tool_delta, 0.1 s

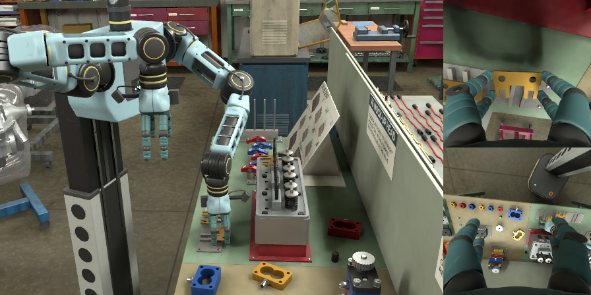R -154 433 1035, 0 100 0, -3 0 100, 112, tips 19 -66 131, 19 66 131, -19 66 131, -19 -66 131. L -27 807 1239, 0 100 0, 11 0 -99, 71, tips 19 43 131, 19 -43 131, -19 -42 131, -19 41 131. Base. Camera 831, -1 40 92, 100 2 0

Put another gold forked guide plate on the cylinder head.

R500500500t500500500i500500500m500500500r500500500 L500500482500500500485t500490500i500515499m500514499r500486499 B500500500
